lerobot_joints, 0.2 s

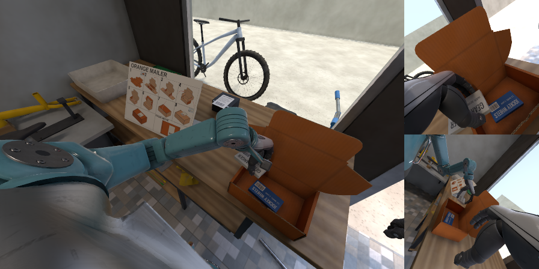R joints 13 59 4 126 98 -69 -32, 396 -241 202, 12 27 -96, 40 87 29, 73, tips 15 3 124, 21 91 125, 4 91 126. L joints 43 25 -43 127 29 -97 52, 448 69 147, -4 -20 -98, -98 18 0, 50, tips 15 -13 124, 21 -78 125, 4 -79 125. Torso joints 299. Base. Head 38 46. Camera 135 49 555, 55 43 -72, 61 -79 0
{"right_j1.pos": 13.4, "right_j2.pos": 59.2, "right_j3.pos": 3.9, "right_j4.pos": 125.7, "right_j5.pos": 97.9, "right_j6.pos": -68.9, "right_j7.pos": -32.3, "right_grip.pos": 77, "right_thumb_x.pos": 15.1, "right_thumb_y.pos": 2.5, "right_thumb_z.pos": 124.4, "right_index_x.pos": 21.3, "right_index_y.pos": 91.3, "right_index_z.pos": 124.9, "right_middle_x.pos": 4.2, "right_middle_y.pos": 90.8, "right_middle_z.pos": 125.8, "left_j1.pos": 43.3, "left_j2.pos": 24.6, "left_j3.pos": -42.5, "left_j4.pos": 127.1, "left_j5.pos": 28.5, "left_j6.pos": -96.6, "left_j7.pos": 52.5, "left_grip.pos": 52, "left_thumb_x.pos": 14.5, "left_thumb_y.pos": -13.3, "left_thumb_z.pos": 124.4, "left_index_x.pos": 21.0, "left_index_y.pos": -77.8, "left_index_z.pos": 125.3, "left_middle_x.pos": 4.1, "left_middle_y.pos": -78.9, "left_middle_z.pos": 125.4, "t1.pos": 298.6, "forward.pos": 0.0, "left.pos": 0.0, "turn_left.pos": 0.0, "pan.pos": 37.9, "tilt.pos": 46.1}

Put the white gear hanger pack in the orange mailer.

{"right_j1.pos": 13.3, "right_j2.pos": 59.1, "right_j3.pos": 4.0, "right_j4.pos": 125.7, "right_j5.pos": 98.0, "right_j6.pos": -68.9, "right_j7.pos": -32.4, "right_grip.pos": 76, "right_thumb_x.pos": 15.2, "right_thumb_y.pos": 2.5, "right_thumb_z.pos": 124.4, "right_index_x.pos": 20.9, "right_index_y.pos": 90.6, "right_index_z.pos": 125.1, "right_middle_x.pos": 4.2, "right_middle_y.pos": 90.9, "right_middle_z.pos": 125.8, "left_j1.pos": 43.8, "left_j2.pos": 15.5, "left_j3.pos": -50.4, "left_j4.pos": 120.8, "left_j5.pos": 19.9, "left_j6.pos": -95.7, "left_j7.pos": 55.5, "left_grip.pos": 37, "left_thumb_x.pos": 14.6, "left_thumb_y.pos": -24.2, "left_thumb_z.pos": 123.5, "left_index_x.pos": 20.8, "left_index_y.pos": -71.9, "left_index_z.pos": 124.6, "left_middle_x.pos": 4.2, "left_middle_y.pos": -74.2, "left_middle_z.pos": 124.5, "t1.pos": 298.6, "forward.pos": 0.0, "left.pos": 0.1, "turn_left.pos": 0.0, "pan.pos": 37.7, "tilt.pos": 46.1}
